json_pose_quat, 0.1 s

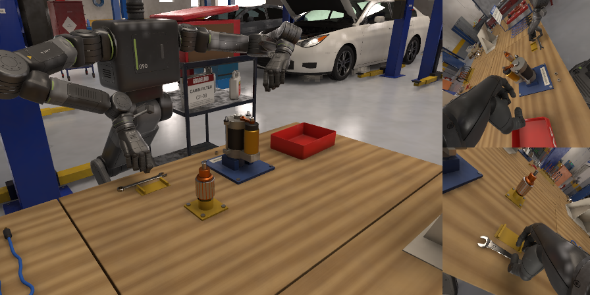R 316 -243 841, -3 1 -100, 99 -14 -4, 8, tips 18 30 106, 18 63 107, 6 43 73, -10 40 65, -21 39 59. L 459 241 1033, 0 0 -100, -20 98 0, 14, tips 17 -27 107, 17 -67 108, 7 -43 74, -10 -40 66, -22 -39 59. Base. Camera 1147 -740 1312, -64 66 -39, 72 69 -2
{"right": {"position": [0.316, -0.243, 0.841], "rotation": [0.014, -0.756, -0.655, 0.011], "gripper": 0.008, "thumb": [0.018, 0.030, 0.106], "index": [0.018, 0.063, 0.107], "middle": [0.006, 0.043, 0.073], "ring": [-0.010, 0.040, 0.065], "little": [-0.021, 0.039, 0.059]}, "left": {"position": [0.459, 0.241, 1.033], "rotation": [0.001, -0.102, 0.995, 0.000], "gripper": 0.014, "thumb": [0.017, -0.027, 0.107], "index": [0.017, -0.067, 0.108], "middle": [0.007, -0.043, 0.074], "ring": [-0.010, -0.040, 0.066], "little": [-0.022, -0.039, 0.059]}, "base": [0.000, 0.000, 0.000]}

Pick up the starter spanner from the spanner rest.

{"right": {"position": [0.315, -0.242, 0.842], "rotation": [0.014, -0.789, -0.614, 0.010], "gripper": 0.012, "thumb": [0.017, 0.027, 0.106], "index": [0.018, 0.066, 0.107], "middle": [0.006, 0.043, 0.074], "ring": [-0.011, 0.040, 0.066], "little": [-0.021, 0.039, 0.060]}, "left": {"thumb": [0.018, -0.026, 0.107], "ring": [-0.010, -0.040, 0.065], "little": [-0.021, -0.040, 0.058]}}
